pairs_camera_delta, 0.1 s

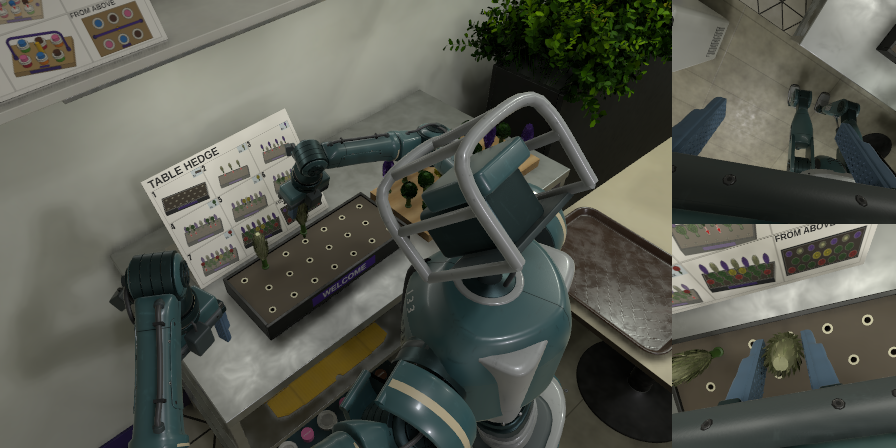R -87 -37 1288, -16 48 86, 76 -49 42, 34. L -210 212 816, 6 70 71, 53 -62 57, 110. Base. Camera 1897, -6 -70 -71

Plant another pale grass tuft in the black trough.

R: position x=+0 y=+2 z=+2 rotation rx=-0.1 ry=-0.2 rz=+0.0 grip=-34 | L: position x=+0 y=+0 z=+0 | base forward=+0 left=+0 turn_left=+0.0
